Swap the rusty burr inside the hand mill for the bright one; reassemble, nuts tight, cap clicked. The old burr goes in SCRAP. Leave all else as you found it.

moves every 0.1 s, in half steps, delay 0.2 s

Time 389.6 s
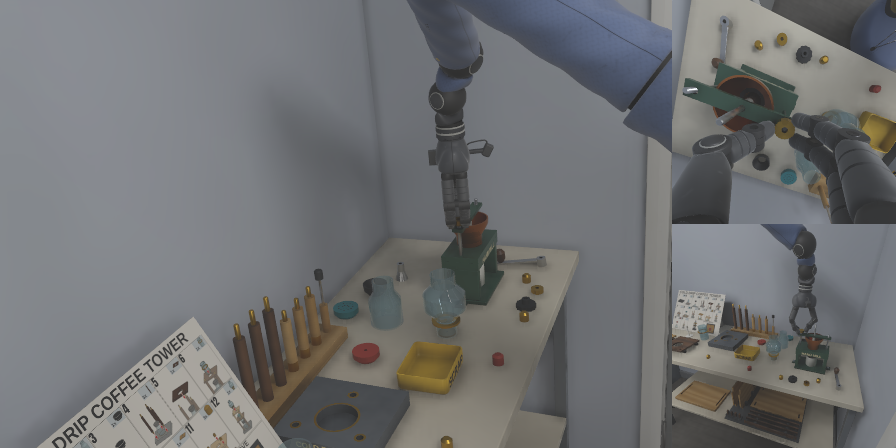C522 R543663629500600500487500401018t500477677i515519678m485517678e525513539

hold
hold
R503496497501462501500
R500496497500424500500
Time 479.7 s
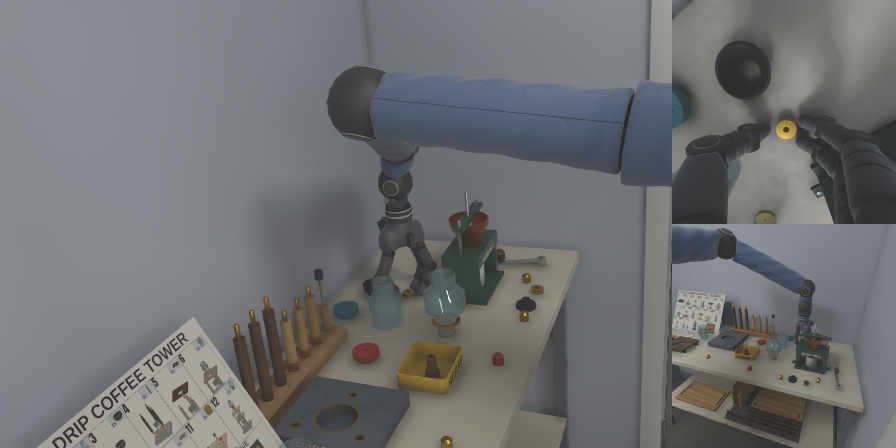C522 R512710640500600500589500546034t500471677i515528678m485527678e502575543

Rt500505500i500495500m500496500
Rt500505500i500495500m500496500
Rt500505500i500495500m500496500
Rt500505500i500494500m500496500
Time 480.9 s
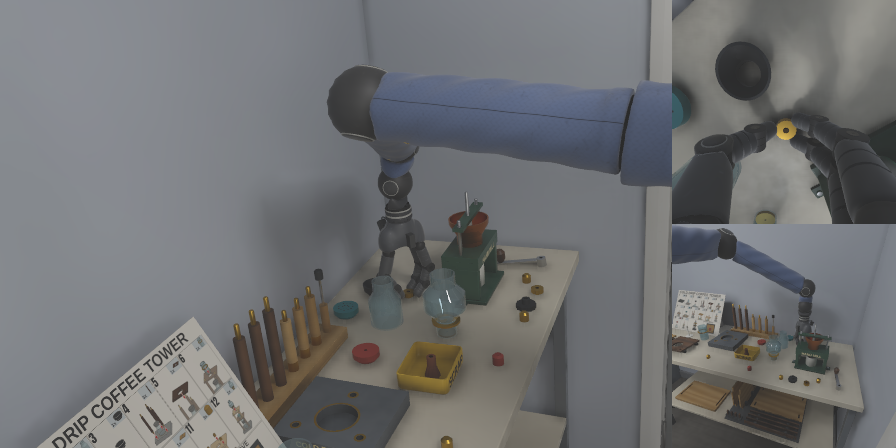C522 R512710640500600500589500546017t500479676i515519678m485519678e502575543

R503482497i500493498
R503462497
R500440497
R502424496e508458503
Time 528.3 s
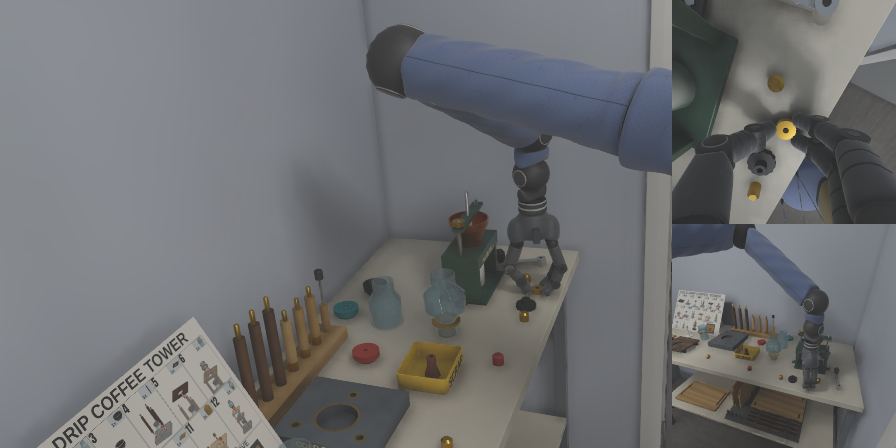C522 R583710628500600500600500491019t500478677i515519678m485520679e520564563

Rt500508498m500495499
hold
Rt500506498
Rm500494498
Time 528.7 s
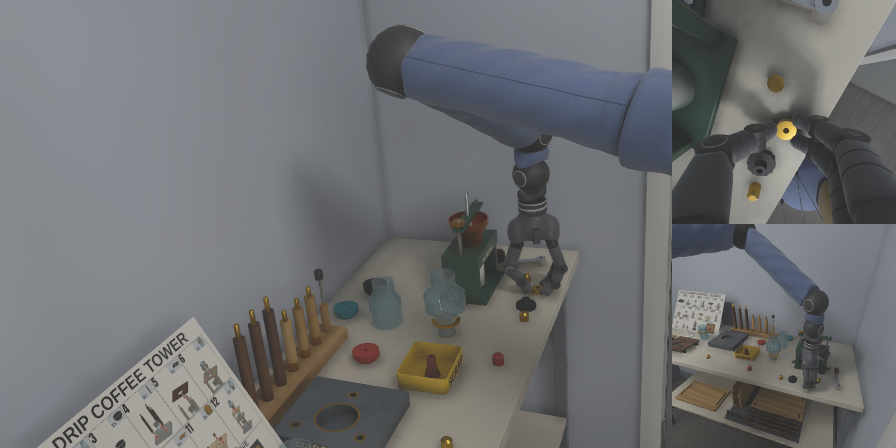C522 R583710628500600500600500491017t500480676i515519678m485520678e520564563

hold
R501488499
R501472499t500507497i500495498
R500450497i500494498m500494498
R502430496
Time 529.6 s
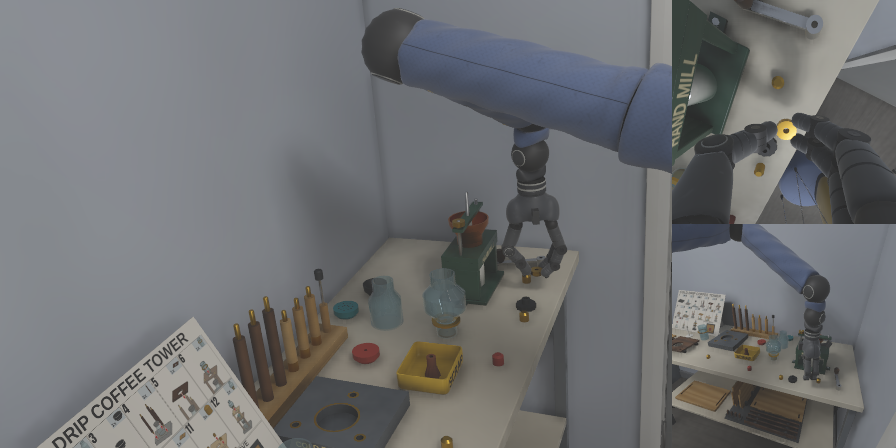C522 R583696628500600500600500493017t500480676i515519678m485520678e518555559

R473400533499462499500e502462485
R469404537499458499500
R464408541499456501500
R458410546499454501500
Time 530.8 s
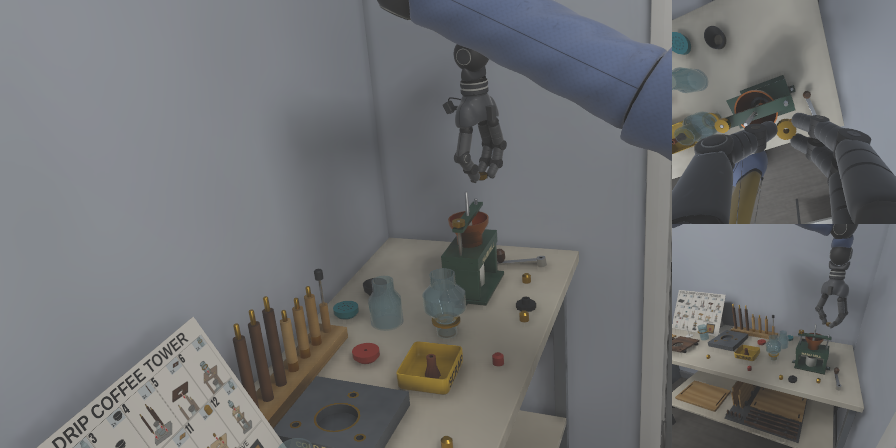C522 R560648655500600499574500567017t500480676i515519678m485520678e525532555

R501524499
R504514496
R504508496
hold
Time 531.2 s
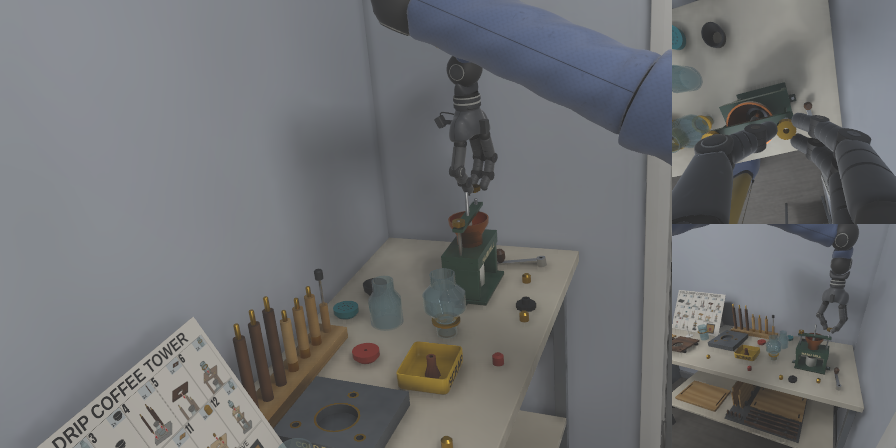C522 R557656658500600500569500572017t500480676i515519678m485520678e525538558

hold
hold
hold
hold
hold
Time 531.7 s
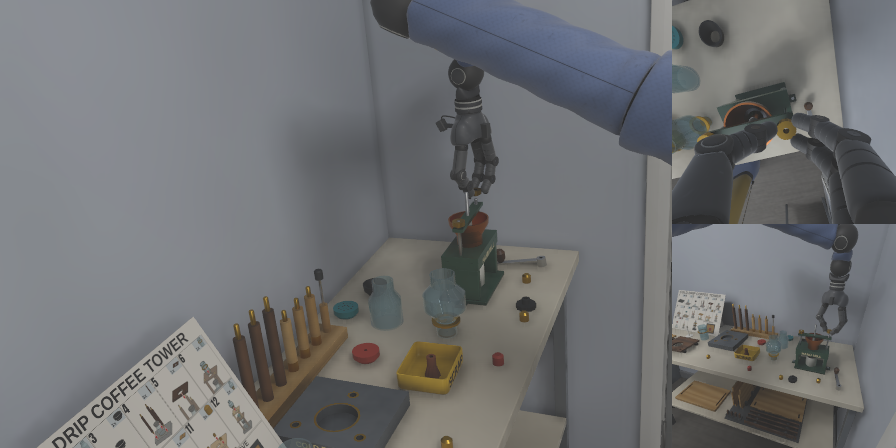C522 R557658658500600500569500572017t500480676i515519678m485520678e524539558

R501502499
R500506497500498500500
R503510497
R503512497
R503512497
R503510497
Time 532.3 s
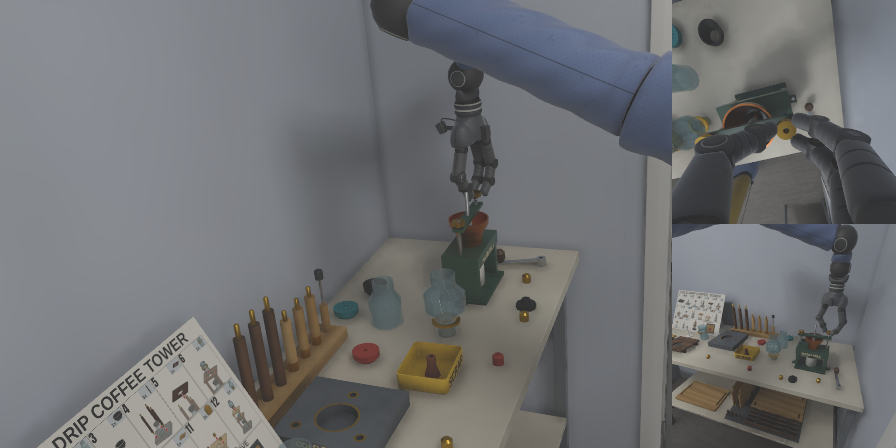C522 R557660658500600500568500573017t500480676i515519678m485520678e524540558

hold
R500500497
hold
hold
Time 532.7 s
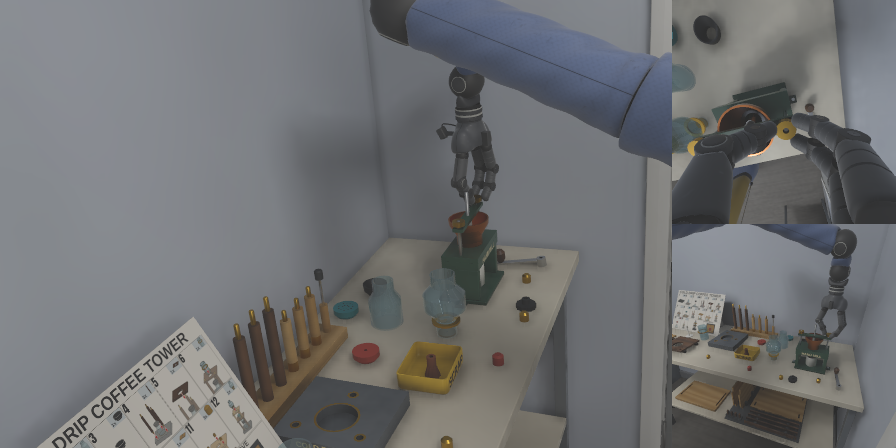C522 R557663658500600500568500573017t500479676i515519678m485520678e524542559

R500498497500536500500t500508498i500494498m500493498
R500498497500574500500t500508497i500493498e526472514
R500498500501596501500m500492497
R501498499503602500500t500508497
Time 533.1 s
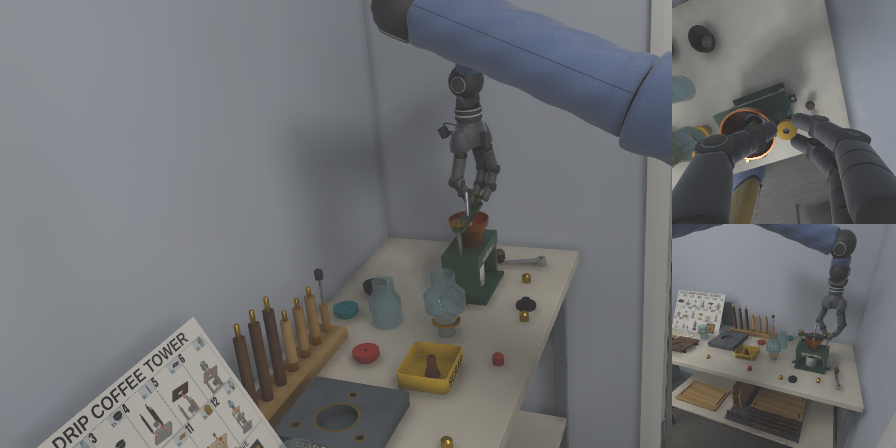C522 R557663658500600500580500560017t500480676i515519677m485520678e524541559

R501498499501604499500e538462514
R500500500500606500500m500493498
R501500499500608500500
R503500497501608499500
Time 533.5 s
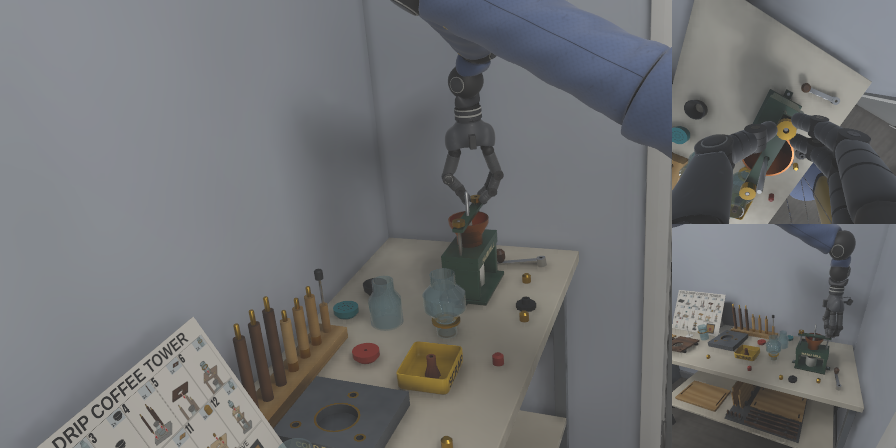C522 R557663659500600500599500489017t500480676i515519678m485519677e530531560

R503500497501610499500e549462518
R502502496503610500500
R502502496503608500500
R502502496500600500500t500507497i500494498m500495498
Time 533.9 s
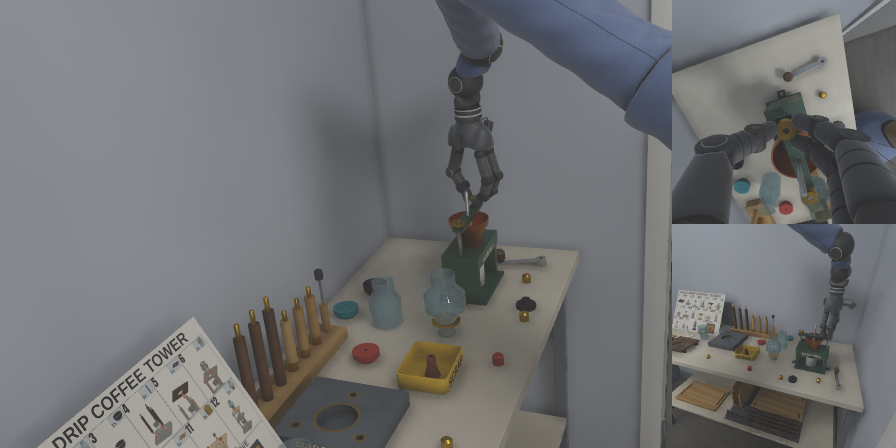C522 R557662659500600500560500420016t500480676i515519678m485519677e540521562

R502502496500566500500t500503499i500498499m500498499
R502502496500522500500t500500499i500501500m500501500
R499498496500474500500t500499500i500502500m500503500e494518508
R499498496500438500500t500498500i500504500m500504500
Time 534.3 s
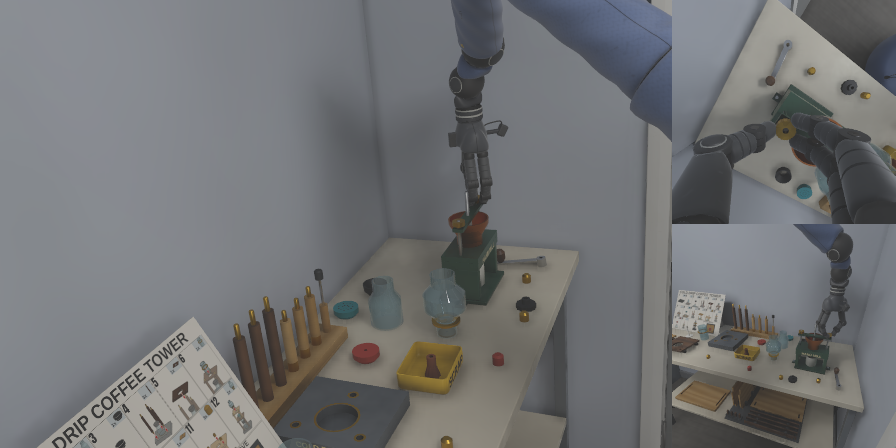C522 R558663659500600500506500400017t500479676i515519677m485518677e549513564

R500496497500412500500t500497500i500504500m500505500
R502494496500396500500
R502494496499390501500e459552502
R502496496499390501500
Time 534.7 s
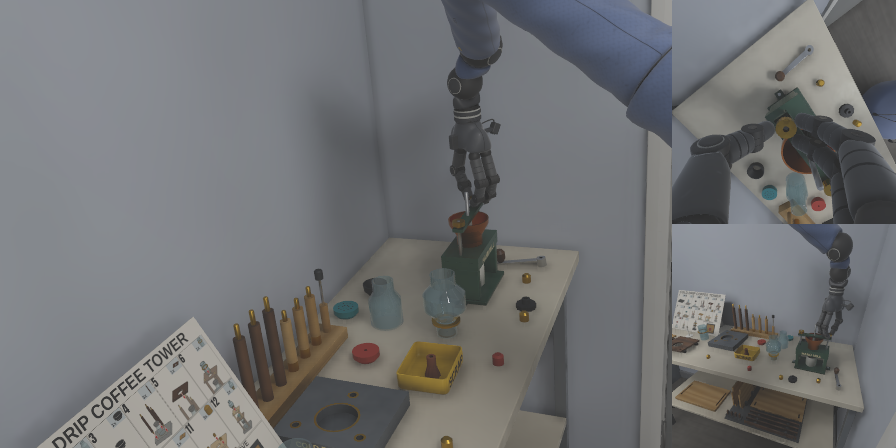C522 R557663659500600500552500415025t500476676i515524677m485522677e543517562

R504496499499392501500
R503498497499394501500i500500501m500500501e469556507
R502498496499394501500t500504501i500497501m500497501
R503498494499394501500i500496501
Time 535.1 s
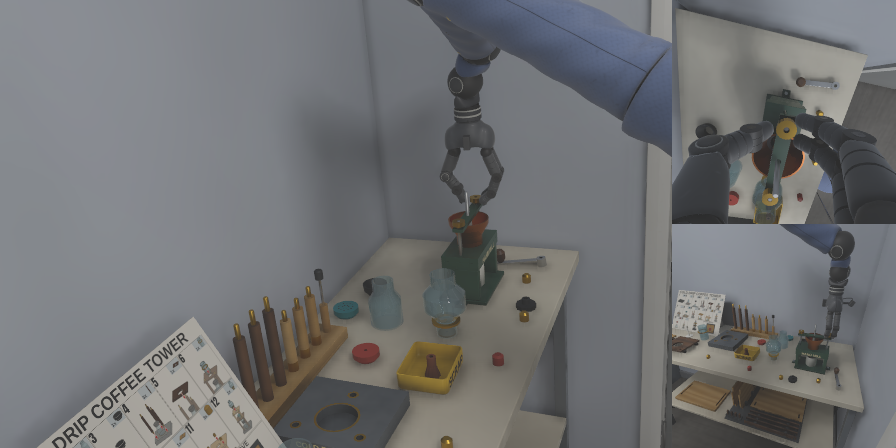C522 R557663659500600500598500479027t500475676i515524677m485524677e533528560

R503498494500396500500t500504500i500495500m500495500e477554507
R503498497500400500500t500506500i500499500m500495500
R503496497499428501500t500506500m500499500
Rt500501499i500498499m500499499
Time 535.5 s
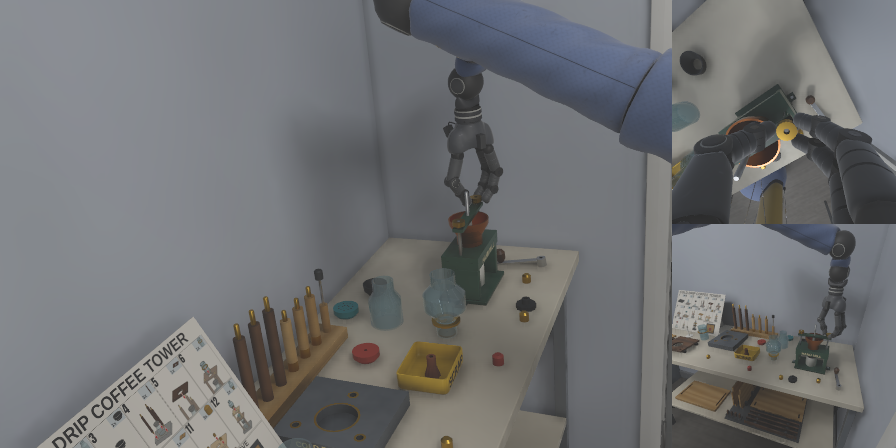C522 R557663658500600500584500554020t500478677i515521679m485521678e525538559

R501496499500516500500t500504498i500494498m500496498
R501494499500556500500t500508496i500492497m500492497
R500494500500582500500t500510496i500492498m500491497e532466514
R500494500503598500500
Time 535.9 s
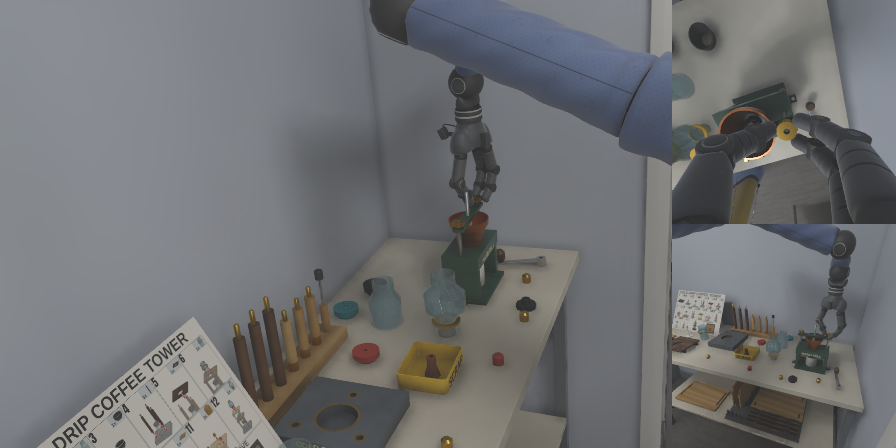C522 R557663658500600500577500563018t500480677i515520678m485520678e524541559

R501494499503604500500
R501494499501604499500e540460517
R501496499500606500500
R503494497501608501500
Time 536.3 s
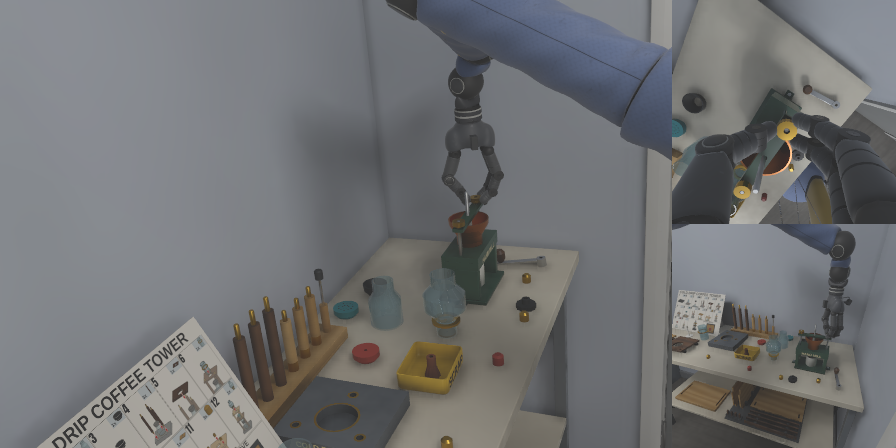C522 R557663658500600500600500497017t500480676i515519678m485519678e529532560

R503496497501610499500
R503496497501610499500e551466521
R502496496501608499500
R502496496501606499500
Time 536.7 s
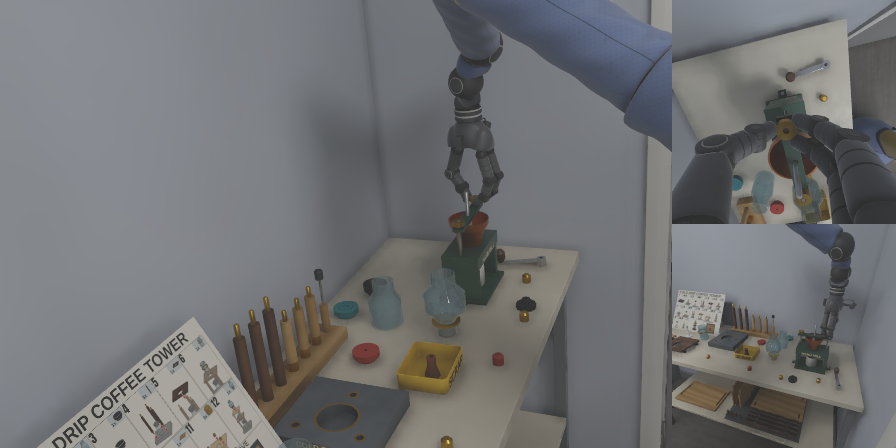C522 R557663659500600500567500426016t500480676i515519678m485518678e538522562

R502496496501582499500t500506498i500496499m500497499
R500496494500540500500t500501500i500499500m500501500
R500494494500492500500t500499500i500502500m500502500
R499494496500450500500t500498500i500503500m500503500e483524505
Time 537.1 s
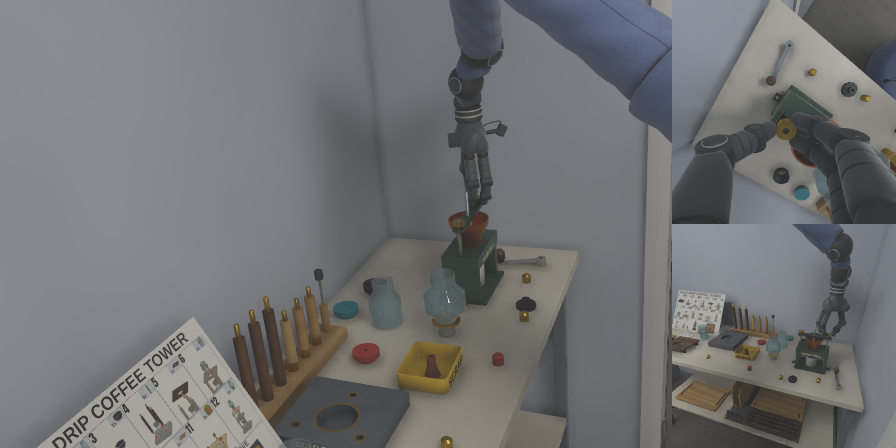C522 R557663659500600500507500400017t500479677i515519678m485518677e548514564

R499494496500420500500t500497499i500504500m500504500
R502494496499402501500t500497499i500504499m500504500
R503496497499392501500
R501496499499390501500i500502500
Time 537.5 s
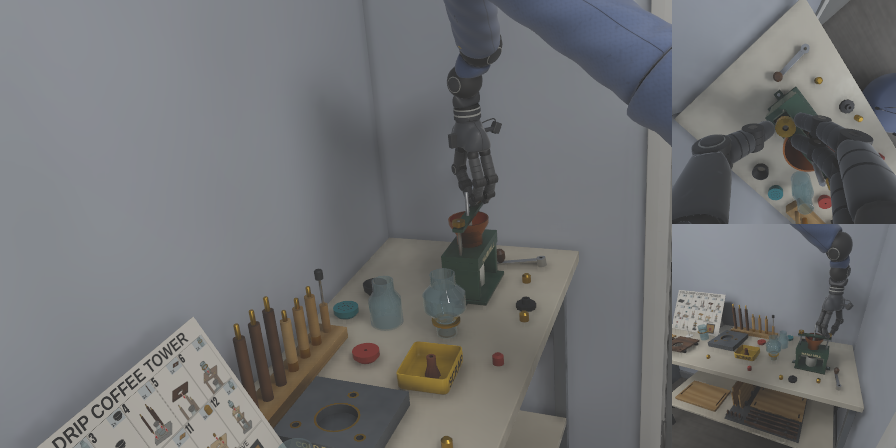C522 R557662659500600500546500411024t500476677i515523679m485521677e544516562

R501496499499392501500m500501500e464556505
R502496496499394501500m500501500
R504498496499394501500t500504501i500495500m500496501
R503498494499394501500e474554507
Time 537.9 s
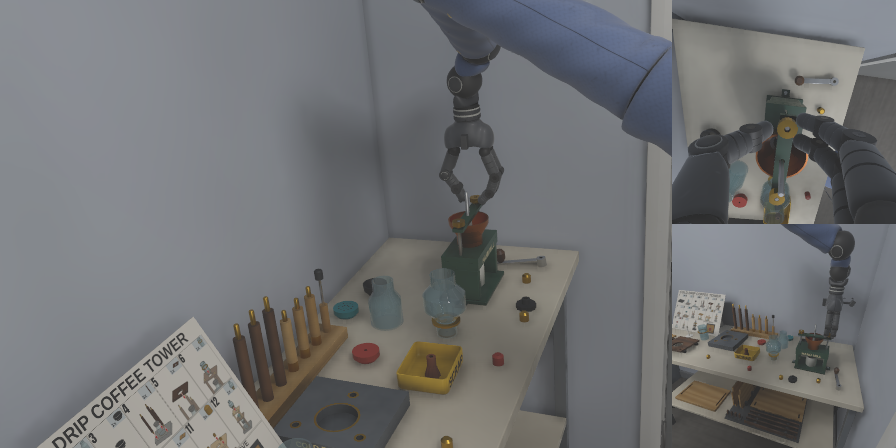C522 R557662659500600500596500472028t500474676i515525678m485524678e534526560

R503498494499396501500t500504500i500494499
R504496496500398500500t500506500i500498500m500499500
R503498497499412501500t500506500i500499500
R501498499499452501500t500502499i500498499m500497499
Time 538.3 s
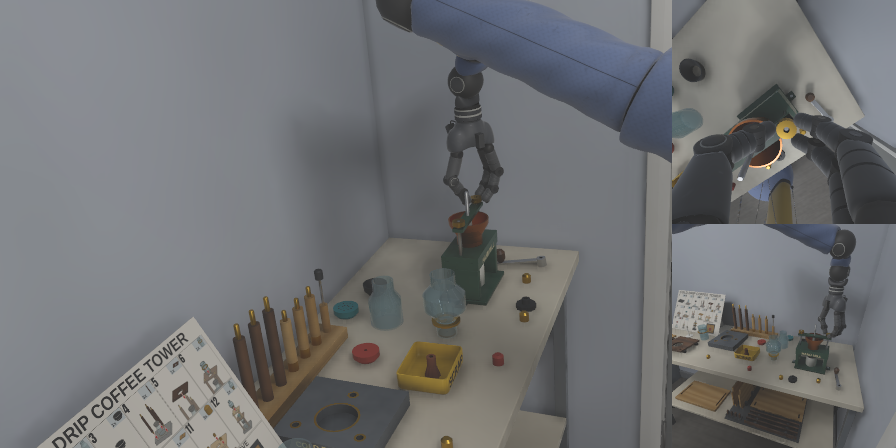C522 R557662658500600500588500547021t500478677i515521678m485521679e526537559

R503498500500498500500t500504497i500494498m500493497
R503498500501542501500t500508496i500492497m500490497e521482514
R501496499501574501500
R501496499500592500500t500509497
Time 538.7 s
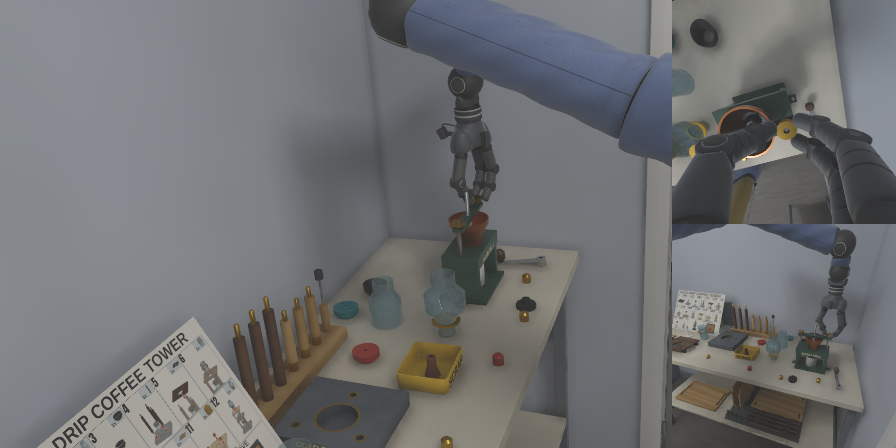C522 R557663658500600500574500567018t500479676i515520678m485520678e523542559

R500496500501602499500e535464514
R499496499501604499500
R501496499503606500500
R501498499503608500500e546460518
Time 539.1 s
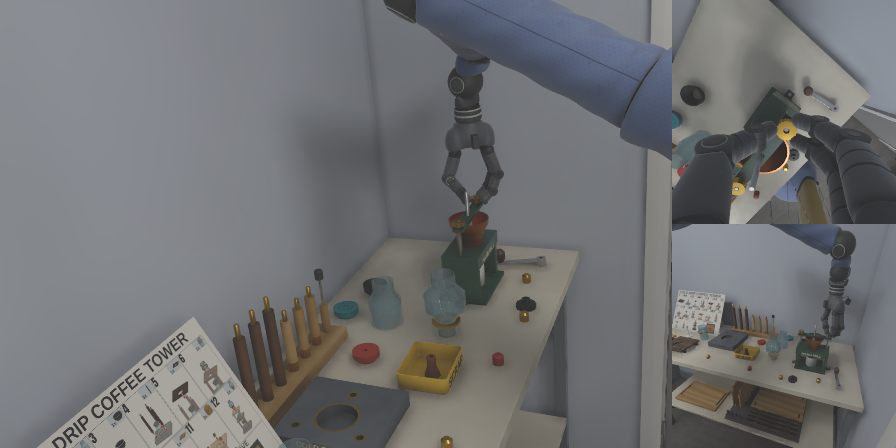C522 R557663658500600500600500504017t500480676i515519677m485519678e529533560

R503498497501610499500
R503498497500610500500
R503498497503610500500
R502498496501606499500
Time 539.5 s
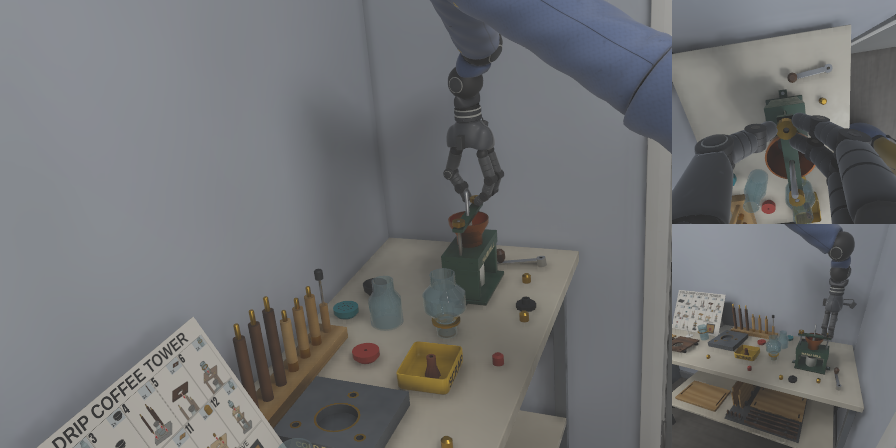C522 R557663659500600500572500431016t500480676i515519677m485518678e537523561

R502498496501596499500e550474522
R502498496500560500500
hold
R500498494
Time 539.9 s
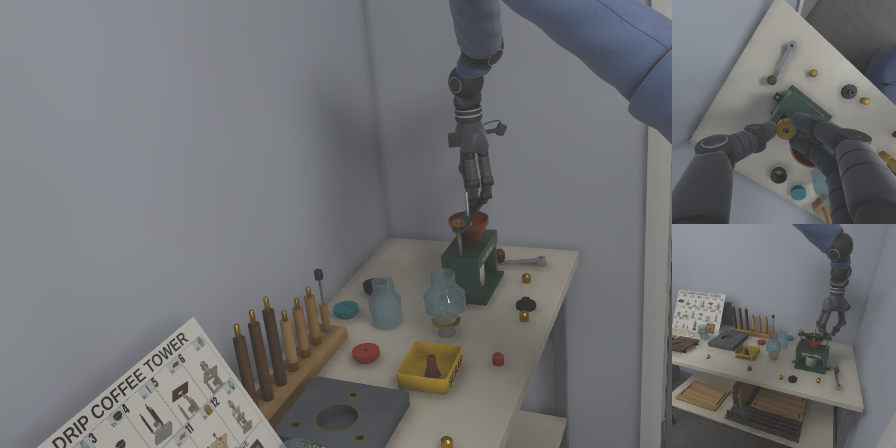C522 R557663659500600500508500400016t500480676i515519677m485518678e548514564

hold
Rt500507497i500496499m500496498
R500498494500496500500t500502499i500499499m500499499
R500496494500488500500t500499500i500501500m500501500
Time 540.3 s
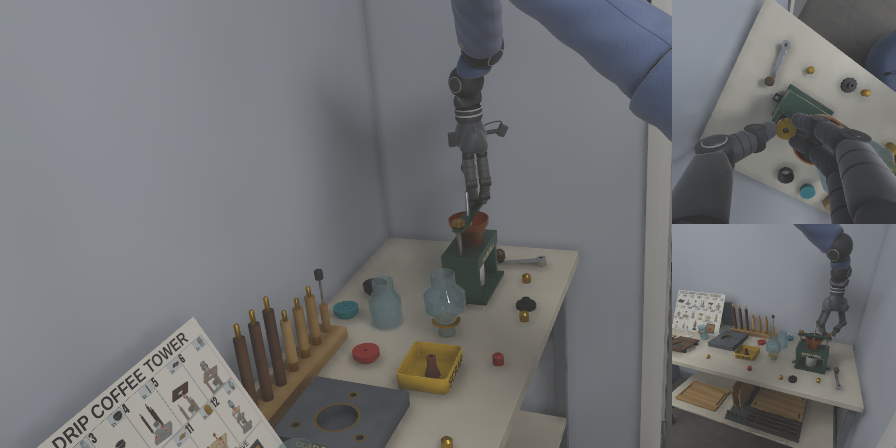C522 R557663659500600500504500400016t500479676i515519677m485517678e549513564

R500496497500462500500t500498500i500503500m500503500
R500494497500432500500t500498500i500504500m500504500
R500494497500408500500t500497500i500504500m500505500
R500496497499394501500e460552504
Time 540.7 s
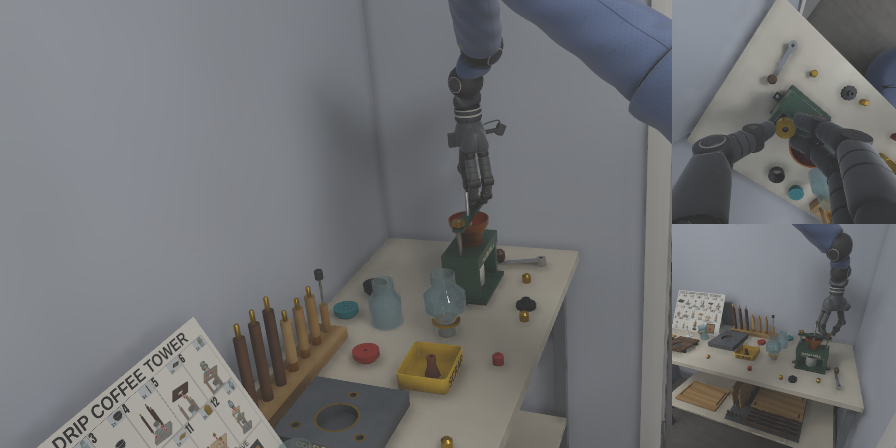C522 R557662659500600500523500403021t500477677i515521677m485519677e547514563

R503496497499390501500
R503496497499390501500m500502500
R502496496499392501500e466556507
R502496496499394501500t500503500i500498501m500498501
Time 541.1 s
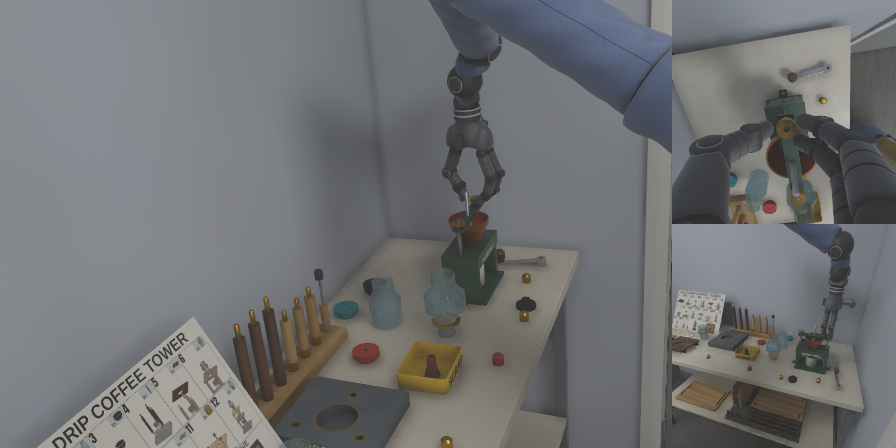C522 R557662659500600500585500447027t500474677i515524677m485523678e537523561

R503498494499396501500t500505500i500497501m500496501
R504498496500396500500t500505500i500496500m500496500e477554507
R503498497499396501500t500505500i500495500m500494500
R502496496499402501500t500502500i500495500m500499500
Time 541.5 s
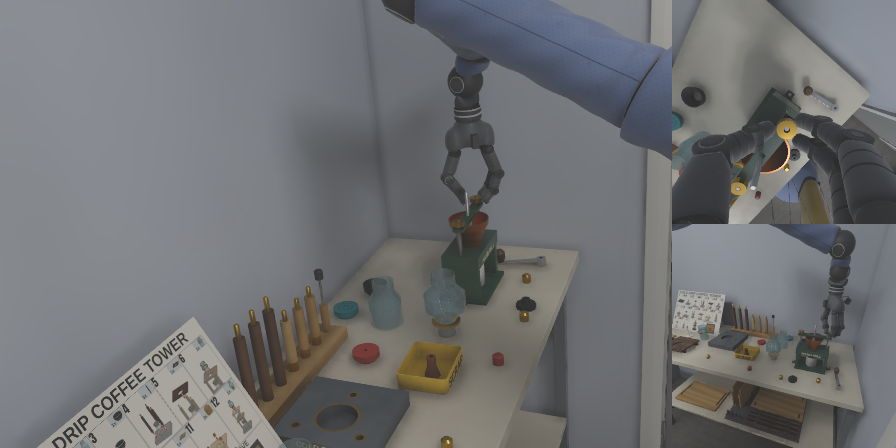C522 R557663658500600500598500522022t500478677i515523678m485522678e528534559

R504498496500436500500t500499500i500499500
R503498497500478500500t500504498i500498499m500497498
R501498499500526500500t500508497i500496498m500494498
R501498499500562500500t500510497i500494498m500493498
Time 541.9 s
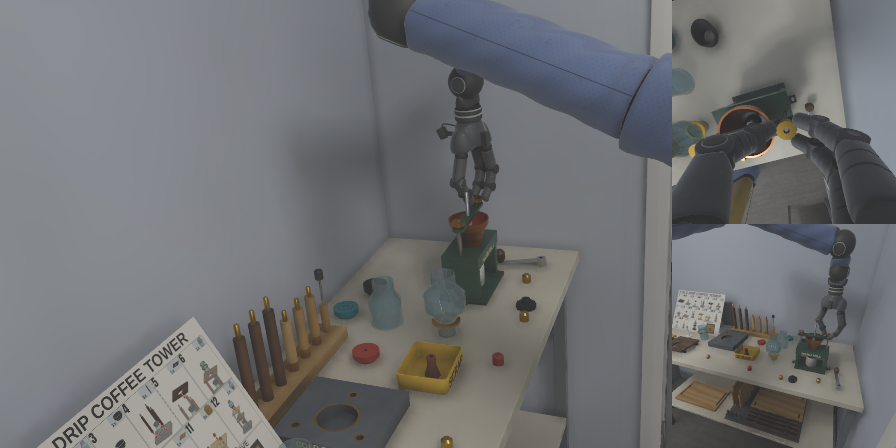C522 R557663658500600500570500571020t500478677i515520678m485521679e523542558

R501496499500586500500t500508497i500496498m500494498e533464516
R500496500501598501500t500508497i500495498m500493498
R501496499501604501500t500509496i500494498m500492497
R501498499501606499500
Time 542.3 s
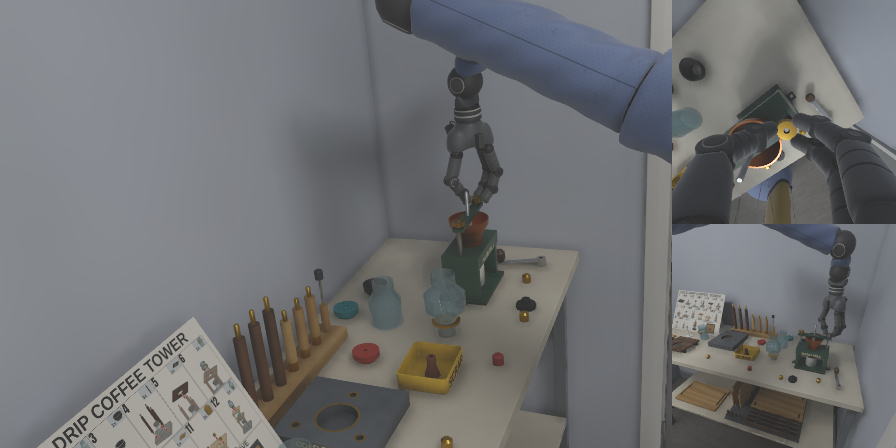C522 R557663658500600500595500531017t500480676i515519678m485520678e526537559

R501498499501608499500t500509497e542462516
R503496497501608499500
R503498497503610500500
R503498497501610499500e551464521
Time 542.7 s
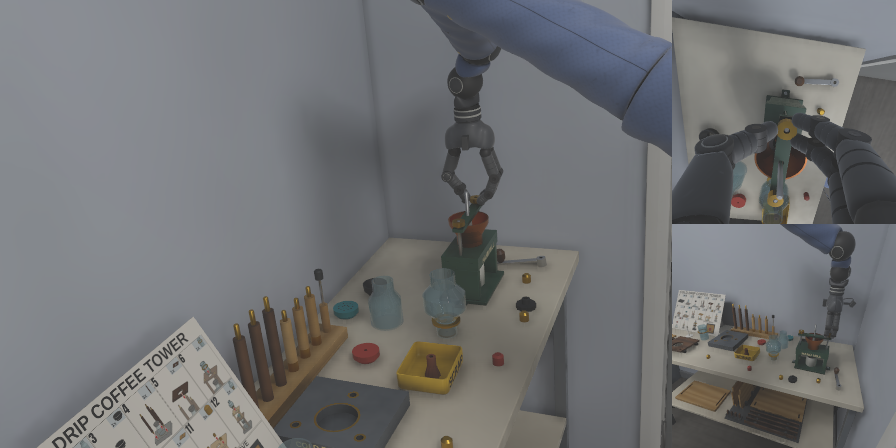C522 R557663659500600500589500454017t500480676i515519677m485520678e534527561

R502498496500608500500
R502498496500604500500m500494499
R502498493501574499500t500504498i500498499m500497499
R500498494t500499500i500501500m500501500
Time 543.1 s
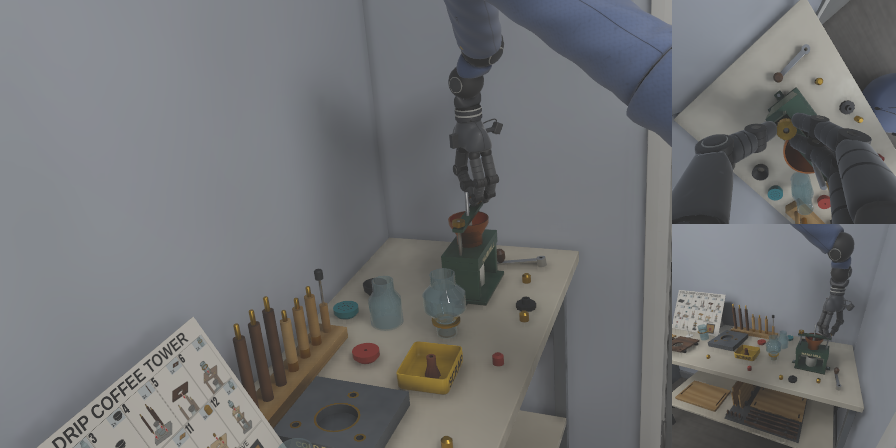C522 R557663659500600499529500404017t500480676i515519677m485519677e544517563

R497496494500482500500t500499500i500502500m500502500
R499494496500444500500t500498500i500503500m500504500
R500494497500416500500t500497500i500504500m500504500e464540503
R500496497500398500500
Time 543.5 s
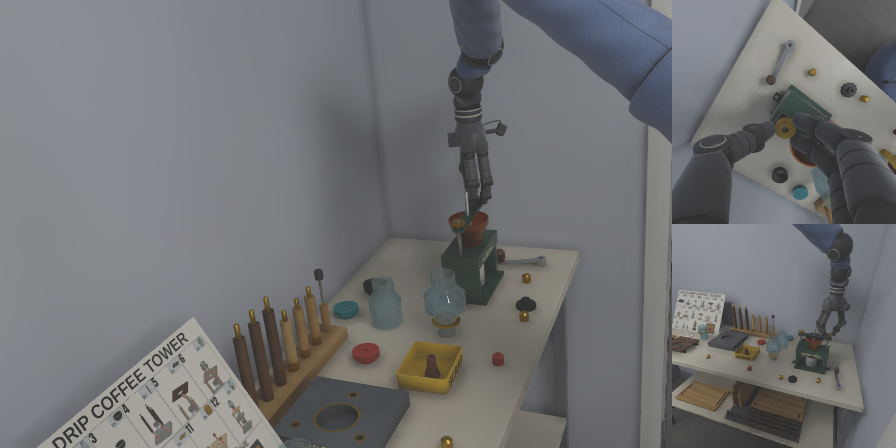C522 R557662659500600500517500402021t500477677i515521678m485520678e547514563

R503496497499390501500i500502500
R502496496499390501500
R503496497499392501500e467554506
R502496496499394501500t500499500m500501500
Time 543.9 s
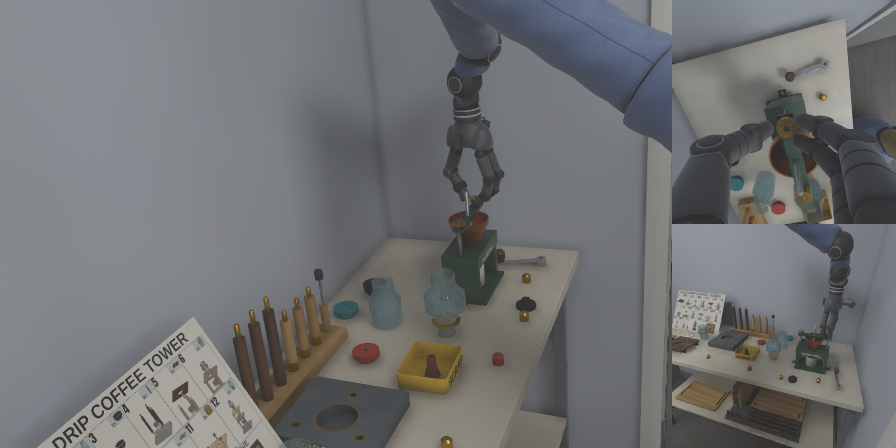C522 R557662659500600500580500440027t500475677i515524678m485523678e537522561

R502496496499394501500t500505500i500496501m500496501
R504498496499394501500
R503500494499396501500t500505500i500496500m500495500e478554509
R503498497499398501500t500505500i500494500m500500499
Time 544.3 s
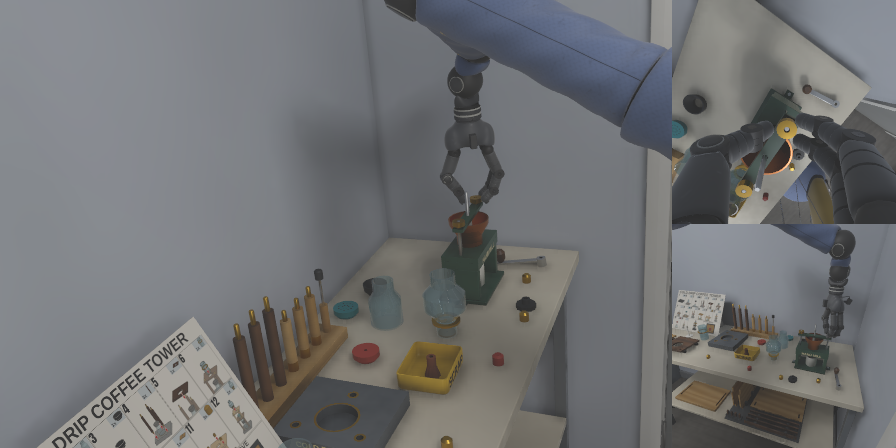C522 R557662658500600500599500515024t500476677i515523678m485522678e529533559

R503496497500420500500t500501499i500498499m500498499
R503496497500460500500t500505498i500496499m500495499
R503498497500508500500t500509497i500495498m500491498
R501498499500550500500t500510496i500493497m500490497e523484517
